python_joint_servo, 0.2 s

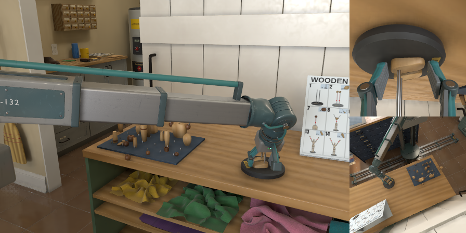R joints 49 82 165 195 32 -77 -85, 688 -553 39, 46 26 -85, -49 87 0, 56. Torso joints 703. Base. Camera -228 -732 474, 84 45 -30, 47 -88 -2
arm.servo_j([0.854, 1.423, 0.165, 0.195, 0.558, -1.337, -1.476])
arm.gripper.move(0.056)
torso.move(0.703)
base.move(0.000, 0.000, 0.000)

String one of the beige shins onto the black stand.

arm.servo_j([0.890, 1.441, 0.160, 0.190, 0.557, -1.369, -1.493])
